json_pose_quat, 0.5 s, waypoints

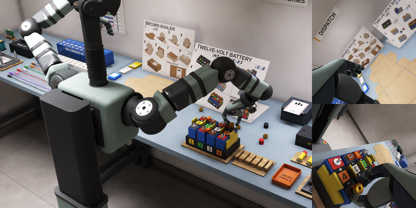R 494 -292 128, 0 1 -100, -23 97 1, 26, tips 12 20 104, 20 58 105, 5 58 105, -8 33 56. L 434 359 401, 0 0 -100, -100 0 0, 81, tips 13 10 103, 18 -89 104, 3 -89 105, -11 -90 102. Base. Camera -822 -1018 1087, 66 57 -50, 63 -78 -6
{"right": {"position": [0.494, -0.292, 0.128], "rotation": [0.000, -0.116, 0.993, 0.007], "gripper": 0.026, "thumb": [0.012, 0.020, 0.104], "index": [0.020, 0.058, 0.105], "middle": [0.005, 0.058, 0.105], "ring": [-0.008, 0.033, 0.056]}, "left": {"position": [0.434, 0.359, 0.401], "rotation": [0.001, 0.707, -0.707, 0.000], "gripper": 0.081, "thumb": [0.013, 0.010, 0.103], "index": [0.018, -0.089, 0.104], "middle": [0.003, -0.089, 0.105], "ring": [-0.011, -0.090, 0.102]}, "base": [0.000, 0.000, 0.000]}

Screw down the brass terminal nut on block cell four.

{"right": {"position": [0.496, -0.293, 0.128], "rotation": [-0.001, -0.629, 0.777, 0.000], "gripper": 0.025, "index": [0.021, 0.058, 0.105], "middle": [0.005, 0.058, 0.106], "ring": [-0.008, 0.034, 0.056]}}
